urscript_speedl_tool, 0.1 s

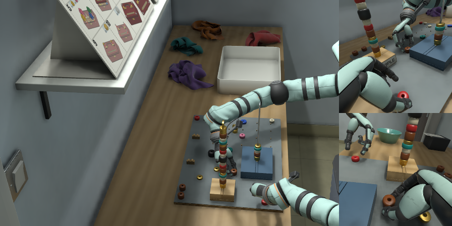R 163 1150 1399, 49 82 -30, -51 0 -86, 10, tips 12 22 105, 13 53 107, 5 36 62. L 250 1125 1238, 29 82 50, 86 0 -51, 25, tips 13 -13 105, 13 -65 105, 6 -37 62. Base. Camera 1176, -3 54 84, 100 5 0

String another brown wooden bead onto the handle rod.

speedl(in_tool([0.000, 0.000, 0.000, 0.00, 0.00, 0.00]), a=5) # right
rq_move(255) # right
set_thumb([0.010, 0.044, 0.002]) # right
set_index([0.008, -0.040, -0.006]) # right
set_middle([0.000, 0.000, 0.000]) # right
speedl(in_tool([0.000, 0.000, 0.000, 0.00, 0.00, 0.00]), a=5) # left
rq_move(175) # left
set_thumb([0.000, 0.000, 0.000]) # left
set_index([0.000, 0.000, 0.000]) # left
set_middle([0.000, 0.000, 0.000]) # left
set_base([0.000, 0.000, 0.00])
